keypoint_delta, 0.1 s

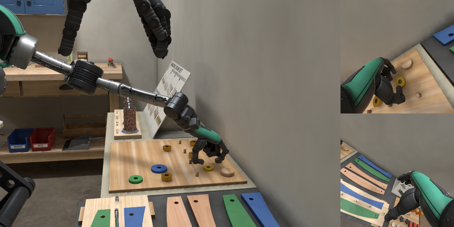R -72 31 418, 0 100 0, 99 0 12, 96, tips 15 -12 123, 21 106 124, 4 106 125, -13 107 122, -28 104 102. L 127 427 930, 1 100 2, -96 2 -28, 22, tips 16 -21 106, 17 -73 107, 6 -43 74, -10 -40 66, -22 -39 60. Base. Camera 445, 0 27 96, 100 -1 0

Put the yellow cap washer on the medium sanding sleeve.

R500500500t500500500 L500509500495500499504500501t500500500i500500500m500500500r500500499l500500500 B500500500
